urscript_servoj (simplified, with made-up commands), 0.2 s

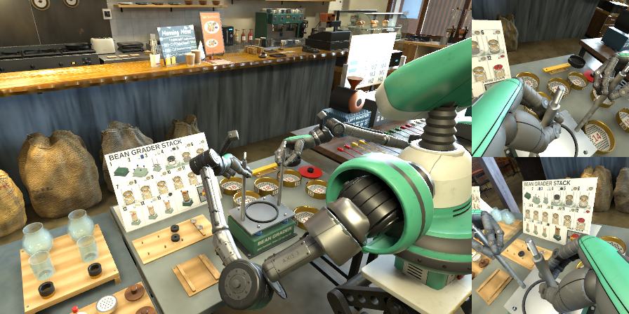R joints 63 44 -57 113 76 -46 58, 482 35 281, -24 74 -62, 95 30 -2, 7, tips 16 37 123, 25 55 125, 7 62 126, -10 43 56, -22 42 51. L joints 28 48 -3 108 94 -75 23, 483 190 284, -25 -72 -65, -95 31 2, 0, tips 16 -41 123, 26 -52 126, 7 -52 126, -10 -43 56, -22 -42 51. Torso joints 235. Base. Camera -212 717 790, 73 -51 -45, -56 -83 1
right: servoj([1.0983, 0.7760, -0.9964, 1.9716, 1.3289, -0.8021, 1.0142])
right: rq_move(237)
right: set_thumb([0.016, 0.037, 0.123])
right: set_index([0.025, 0.055, 0.125])
right: set_middle([0.007, 0.062, 0.126])
right: set_ring([-0.010, 0.043, 0.056])
right: set_little([-0.022, 0.042, 0.051])
left: servoj([0.4898, 0.8413, -0.0609, 1.8777, 1.6440, -1.3090, 0.4003])
left: rq_move(255)
left: set_thumb([0.016, -0.041, 0.123])
left: set_index([0.026, -0.052, 0.126])
left: set_middle([0.007, -0.052, 0.126])
left: set_ring([-0.010, -0.043, 0.056])
left: set_little([-0.022, -0.042, 0.051])
set_torso([0.235])
set_base([0.000, 0.000, 0.0000])

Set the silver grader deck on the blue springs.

right: servoj([1.0983, 0.7804, -0.9937, 1.9715, 1.3309, -0.8028, 1.0130])
right: rq_move(208)
right: set_thumb([0.015, 0.028, 0.124])
right: set_index([0.024, 0.064, 0.125])
right: set_middle([0.007, 0.070, 0.125])
right: set_ring([-0.010, 0.042, 0.058])
right: set_little([-0.022, 0.041, 0.052])
left: servoj([0.4865, 0.8446, -0.0535, 1.8754, 1.6457, -1.3088, 0.3999])
left: rq_move(229)
left: set_thumb([0.015, -0.030, 0.123])
left: set_index([0.025, -0.061, 0.125])
left: set_middle([0.007, -0.062, 0.125])
left: set_ring([-0.010, -0.042, 0.057])
left: set_little([-0.022, -0.040, 0.053])
set_base([0.000, 0.000, -0.0001])
